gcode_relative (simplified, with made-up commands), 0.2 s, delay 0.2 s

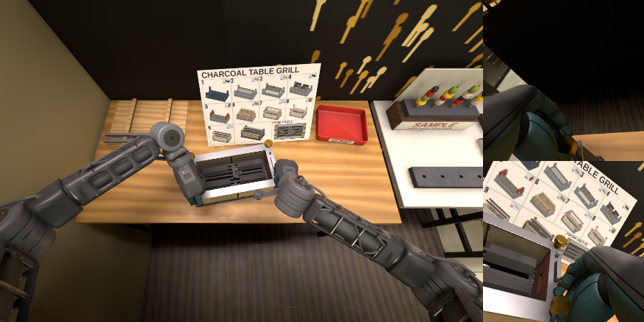R 463 -118 129, 3 0 -100, 99 -13 3, 20, tips 15 29 124, 24 63 125, 6 65 125, -10 42 56. L 408 155 129, -2 -2 -100, 86 50 -3, 20, tips 15 -28 124, 24 -63 125, 6 -64 125, -10 -43 55. Base. Head 1 66. Camera 219 1 824, 40 0 -91, 1 -100 0

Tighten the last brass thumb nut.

T1 G91 G1 X0.0 Y0.0 Z0.0 A0.1 B0.2 C-13.1 S5.2
T1 M100 (thumb) 1.2 0.0 0.0
T1 M100 (ring) 0.0 1.0 0.1
T2 G91 G1 X0.3 Y0.2 Z0.0 A0.0 B0.0 C-12.9 S5.5
